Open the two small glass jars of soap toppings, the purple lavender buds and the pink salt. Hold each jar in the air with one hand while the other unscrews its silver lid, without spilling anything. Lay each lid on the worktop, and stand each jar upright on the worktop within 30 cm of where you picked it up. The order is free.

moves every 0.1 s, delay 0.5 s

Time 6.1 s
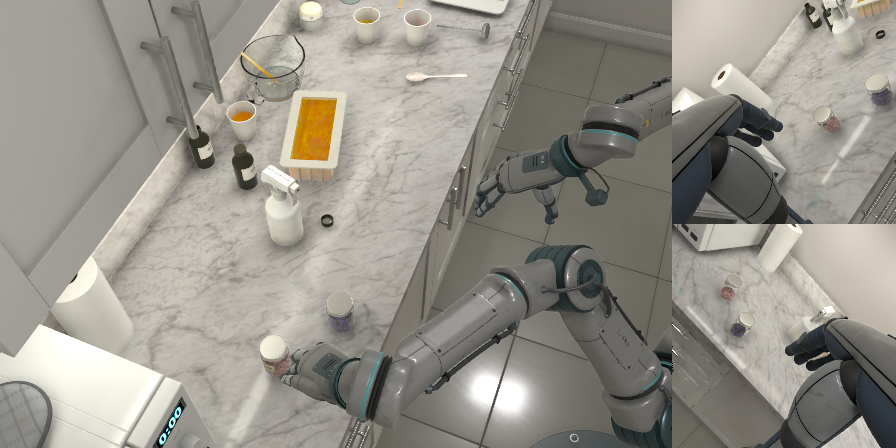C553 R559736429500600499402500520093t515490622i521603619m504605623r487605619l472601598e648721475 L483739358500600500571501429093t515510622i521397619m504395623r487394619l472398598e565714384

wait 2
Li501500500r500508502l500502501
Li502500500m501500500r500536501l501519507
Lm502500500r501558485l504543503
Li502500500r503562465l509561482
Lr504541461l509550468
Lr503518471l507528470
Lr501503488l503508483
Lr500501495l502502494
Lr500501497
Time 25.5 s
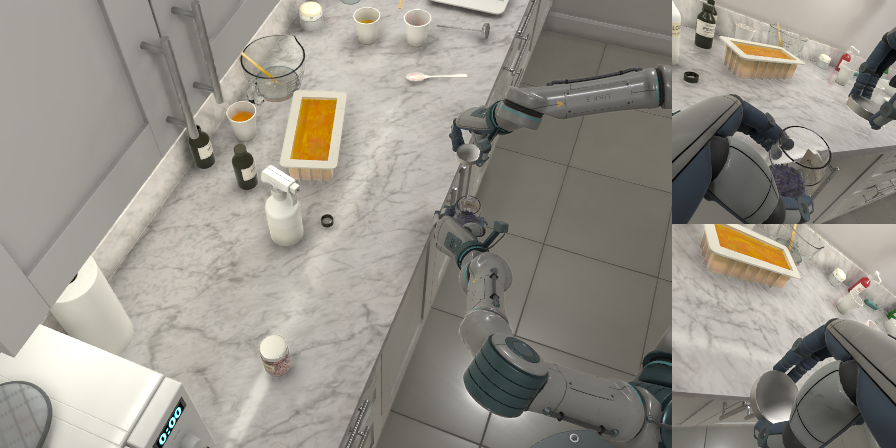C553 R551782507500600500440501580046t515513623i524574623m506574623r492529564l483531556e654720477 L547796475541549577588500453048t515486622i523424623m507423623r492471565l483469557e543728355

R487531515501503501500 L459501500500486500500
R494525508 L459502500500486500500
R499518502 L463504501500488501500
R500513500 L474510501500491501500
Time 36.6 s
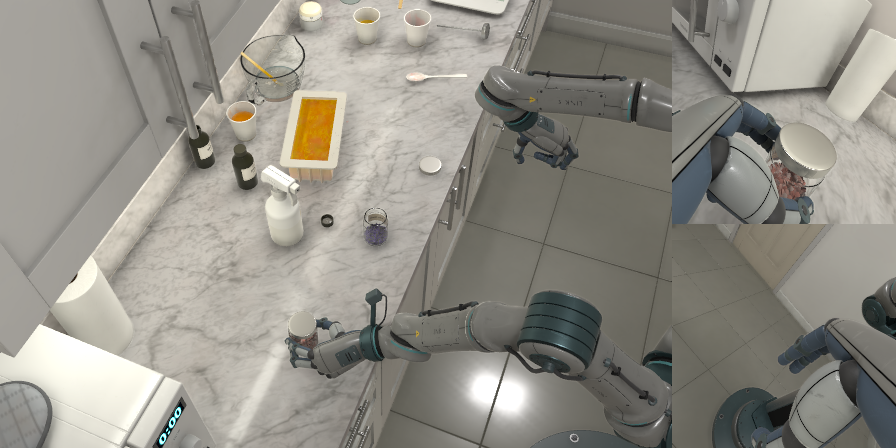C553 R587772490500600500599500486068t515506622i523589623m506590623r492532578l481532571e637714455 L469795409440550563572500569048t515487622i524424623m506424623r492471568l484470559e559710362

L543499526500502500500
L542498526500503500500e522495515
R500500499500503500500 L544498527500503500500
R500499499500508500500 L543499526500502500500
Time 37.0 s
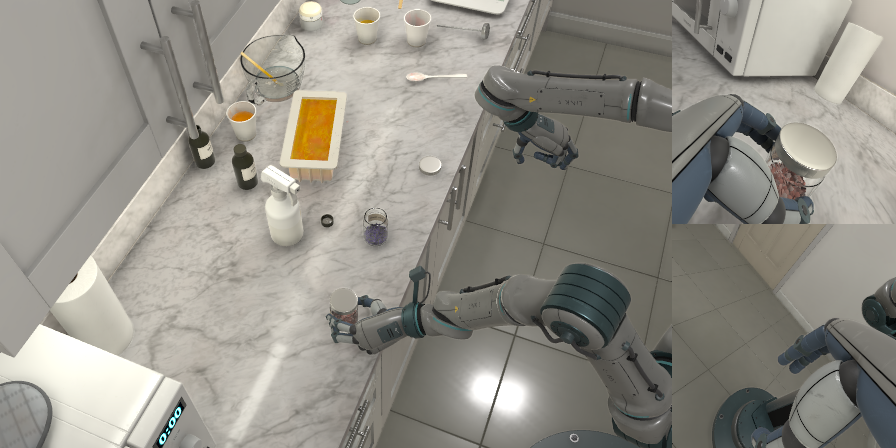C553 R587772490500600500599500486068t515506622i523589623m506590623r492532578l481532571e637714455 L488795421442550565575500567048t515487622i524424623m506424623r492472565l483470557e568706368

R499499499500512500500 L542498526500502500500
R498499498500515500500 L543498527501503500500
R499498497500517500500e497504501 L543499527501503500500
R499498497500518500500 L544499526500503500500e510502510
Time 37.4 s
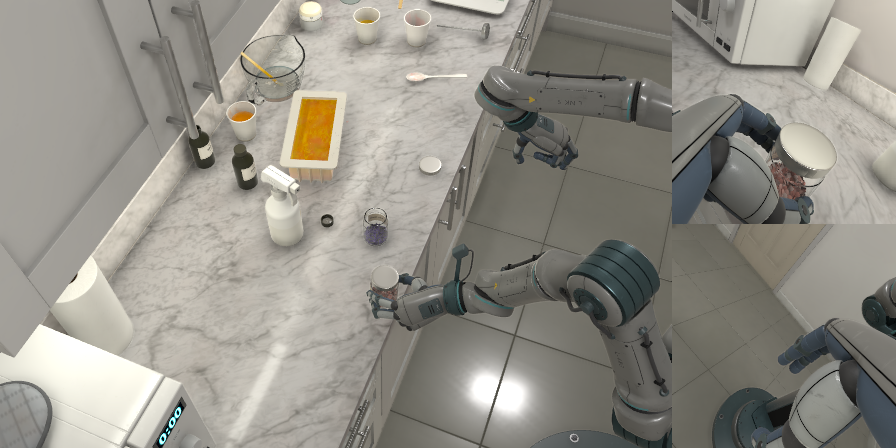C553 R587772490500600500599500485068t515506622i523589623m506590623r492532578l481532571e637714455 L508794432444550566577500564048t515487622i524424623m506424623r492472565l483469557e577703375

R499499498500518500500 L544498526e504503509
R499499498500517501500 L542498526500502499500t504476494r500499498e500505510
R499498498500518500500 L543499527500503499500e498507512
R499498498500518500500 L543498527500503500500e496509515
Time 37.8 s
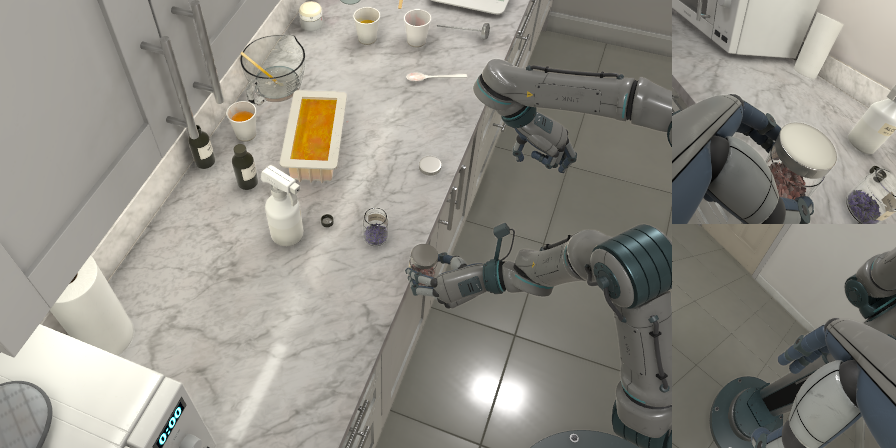C553 R586772489500600500594500466068t515506622i523589623m506590623r492532578l481532571e636716456 L527794443446550568579500562048t515487622i524424623m506424623r492472565l483469557e586702381

R499499498500517501500 L543498527500503500500e497511517
R498499497500517500500 L542498526501503500500e502511518
R496498492500517500500 L541498525e504512519
R493499486500516500500 L538499523500502500500e505512519
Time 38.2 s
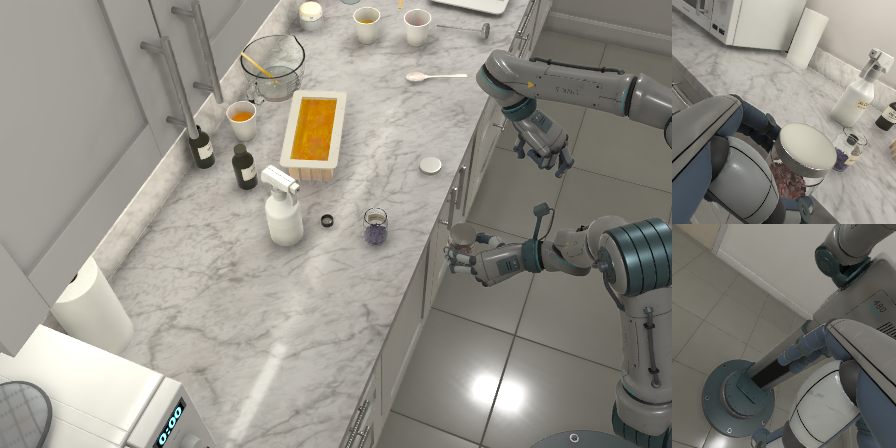C553 R586771488500600500581500442068t515506622i523589623m506590623r492532578l481532571e635717458 L547793455449550570581500559048t516486622i524424623m506424623r492471565l483469557e589703385

R489500479500512500500 L528499517500502500500t501476494r500500498e506509513
R486501473500508501500e499496490 L518499511e503507509
R487501476500505501500e502496496 L508499505
R490501482500504500500e502498500
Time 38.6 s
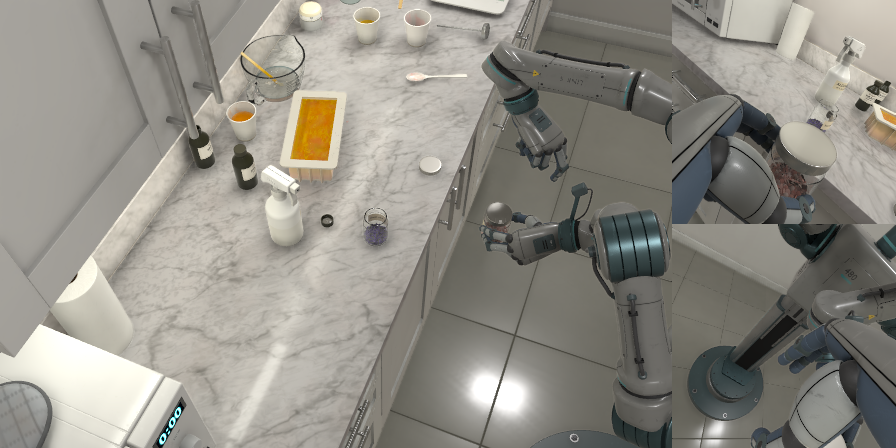C553 R585771487501600500563500422068t515506622i523589623m506590623r492532578l481532571e637717460 L566792466451550571583500556047t517486622i524424623m506423623r492471565l483469557e589708392

R495501490e502499501 L500500500500501500500
L500500500
hold
hold
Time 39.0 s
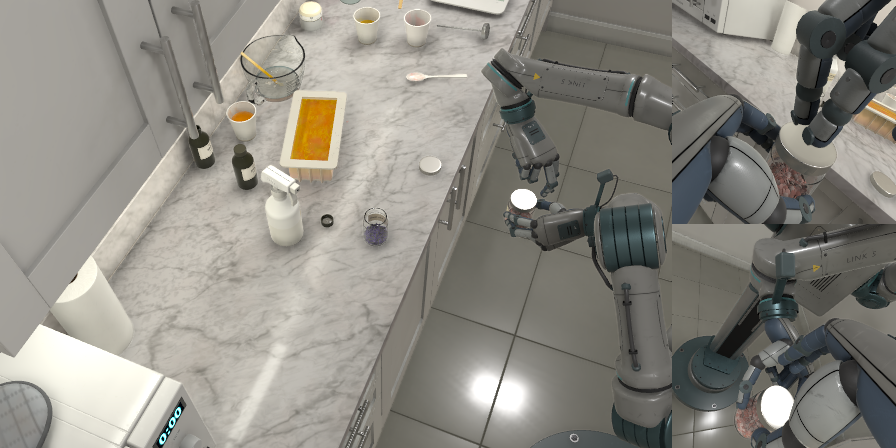C553 R580771477500600500550500413068t515506622i523589623m506590623r492532578l481532571e636715455 L577792472452550572583500555047t517486622i524424623m506423623r492471564l483469557e591712399

R499508499
R498516497e500502503
R499519497e501503507 Lt500476494
R499517498
R500515500
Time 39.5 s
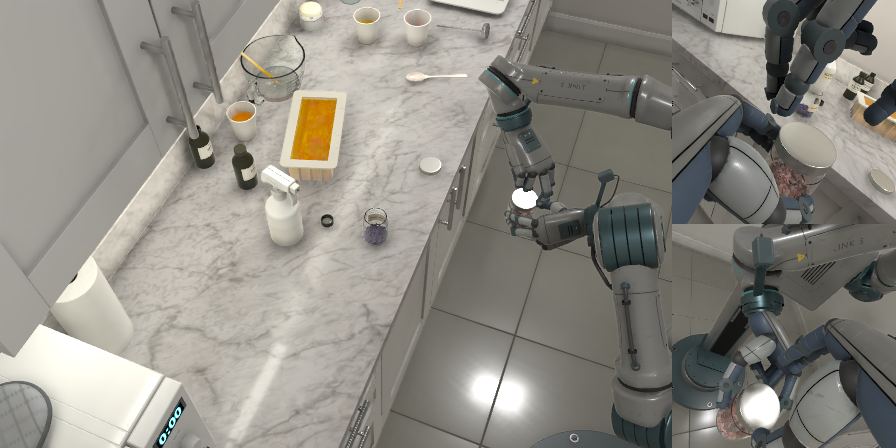C553 R578771473500600500547500412068t515506622i523589623m506590623r492532578l481532571e637714455 L578792473453550572584500554047t516486622i524424623m506423623r492471564l483469557e591712399

R500512500
R500507500
hold
hold
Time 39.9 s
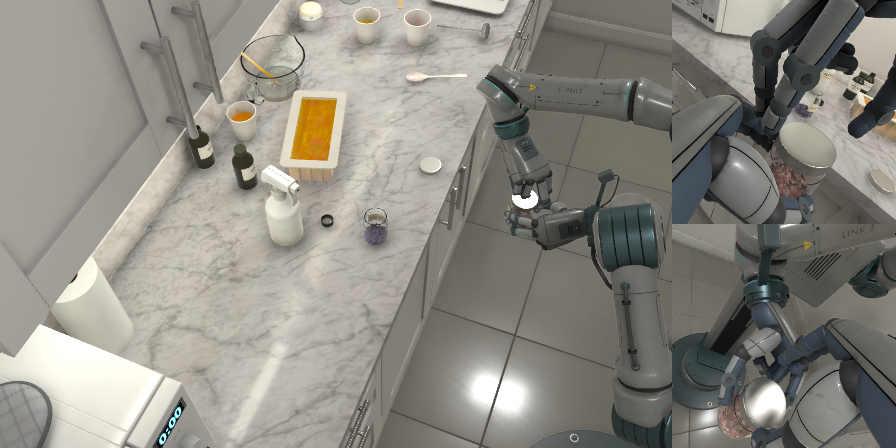C553 R578776473500600500547500412068t515506622i523589623m506590623r492532578l481532571e636715457 L577792473453550573584500554047t516486622i524424623m506423623r492471564l483469557e591712399

hold
Rt500504500i500494500m501495499 Lt504467490i498517497m499518494
R501500499 Lt505462487i498520496m499521493
Ri500494500m500495500 Lt505461486i498521496
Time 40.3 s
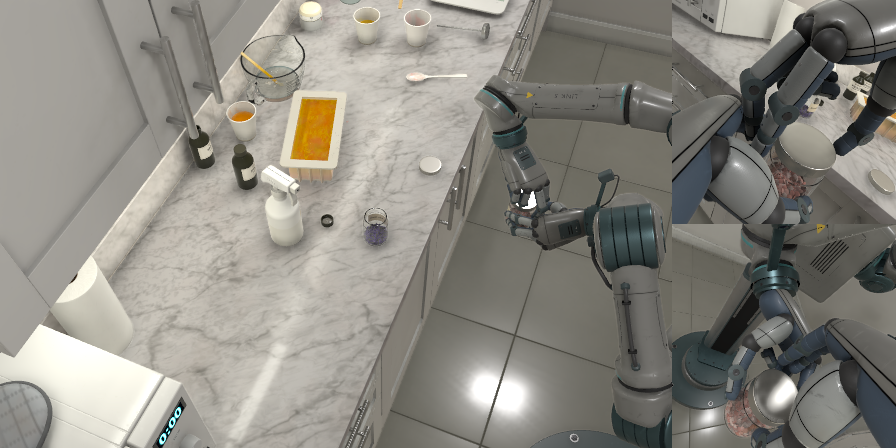C553 R577782472500600500547500412068t515506622i523589623m506590623r492532578l481532571e636716458 L578792473453550573584500554047t515486622i524424623m507423623r492471564l483469557e591712399

Rt500503500i500494500m500495500 Li498520496
Ri500494500m500495500
Rt500502500i500495500m500495500
Rt500503500i500495500m500495500
Rt500504500i500495500m500495500
Rt500499500i501500500m500495500
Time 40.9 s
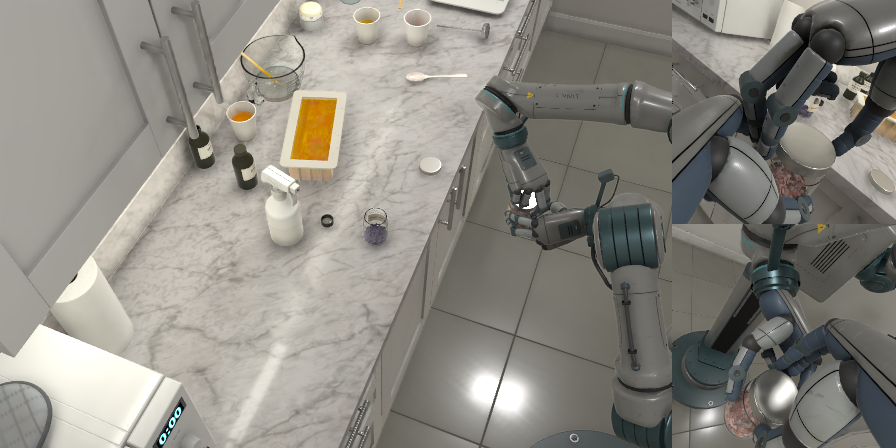C553 R578782472500600500547500412058t515510622i523582623m506585623r492532578l481532571e636716458 L578792473453550573584500554047t515486622i524424623m506424623r492471564l483469557e591712399

Ri500501500m500495500
Rt500502500i500499500m500501500
Rt501518497i499492499m500495498r500499498l501500499
Rt502532493i499484498m499488497r500499496l502499497
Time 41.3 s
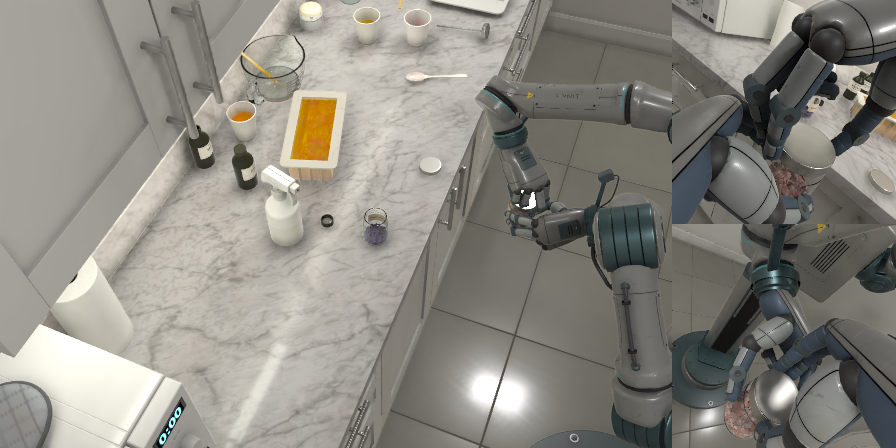C553 R578782472500600500547500412050t515512622i523577623m506578623r492532578l481532571e636716458 L578792473453550572584500554047t516485622i524424623m506424623r492471564l483469557e591712399

Rt504539487i498479496m499481494l502499496
Rr500499496l502499496
Rt504538487i497478496m500480494r500499496l502500496
Rr500499496l502499496
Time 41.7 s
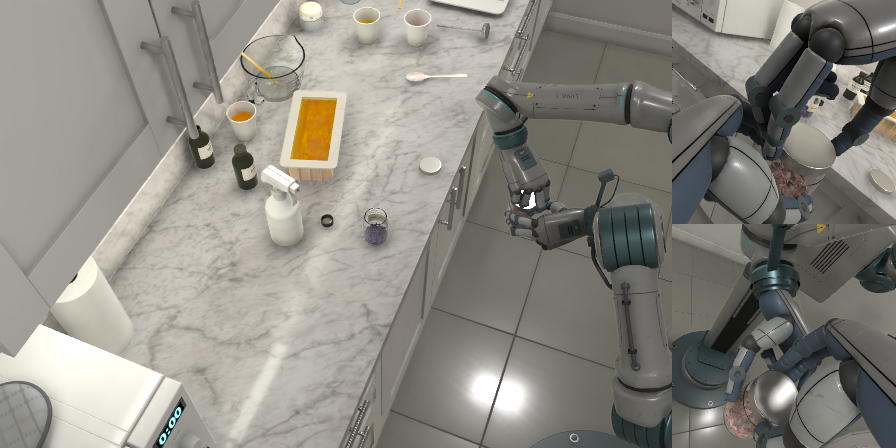C553 R578782472500600500547500412049t515512622i524577623m506576623r492532578l481532571e636716458 L578792473453550572584500554047t516485622i524424623m506424623r492471564l483469557e591712399

Rr500499496l501499496
Rr500499496l501499496
hold
Rr500499496
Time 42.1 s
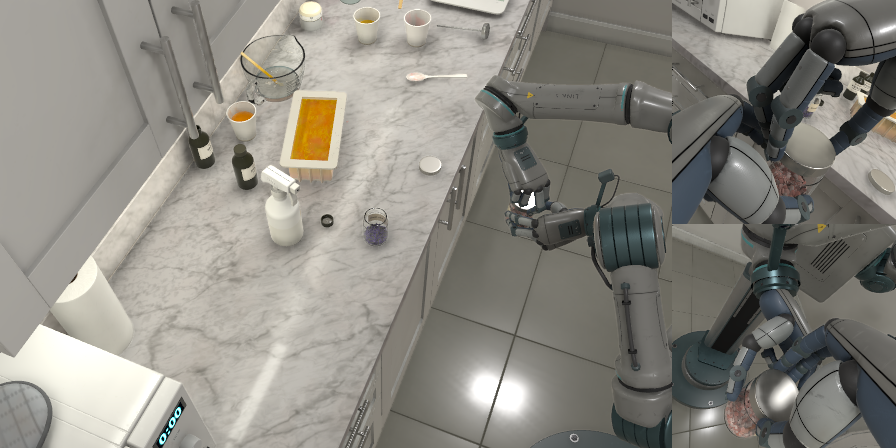C553 R578782472500600500547500412045t515515622i524576623m506575623r492530574l483531566e636716458 L578792472453550572584500554047t516485622i524424623m506424623r492471564l483469557e591712399

Rr500499496l500501499
hold
Rr500500496l500501499
R501500500500498500500 L500500500500501500500
R501500500500493500500l500501498 L500500500500503500500
